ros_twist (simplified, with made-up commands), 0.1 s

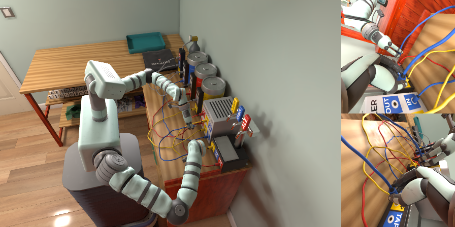R 495 -93 125, 33 -1 -94, 2 100 0, 10, tips 13 27 104, 22 48 106, 5 49 105. L 498 47 174, 33 -2 -95, 1 100 -2, 9, tips 12 -28 104, 21 -49 105, 4 -51 105. Base. Camera 206 -700 1114, 16 67 -72, 97 -23 -1

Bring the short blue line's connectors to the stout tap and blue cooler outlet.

right_twist: {linear: {x: 0.113, y: 0.001, z: -0.190}, angular: {x: -0.03, y: -0.03, z: 0.10}}
right_gripper: {position: 0.000}
right_thumb: {thumb_x: 0.000, thumb_y: 0.000, thumb_z: 0.000}
right_index: {index_x: 0.000, index_y: 0.000, index_z: 0.000}
right_middle: {middle_x: -0.003, middle_y: -0.008, middle_z: -0.009}
left_twist: {linear: {x: 0.116, y: -0.004, z: -0.102}, angular: {x: 0.03, y: -0.09, z: -0.18}}
left_gripper: {position: 0.000}
left_thumb: {thumb_x: 0.000, thumb_y: 0.000, thumb_z: 0.000}
left_index: {index_x: 0.000, index_y: 0.000, index_z: 0.000}
left_middle: {middle_x: 0.000, middle_y: 0.000, middle_z: 0.000}
cmd_vel: {linear: {x: 0.000, y: 0.000}, angular: {z: 0.00}}
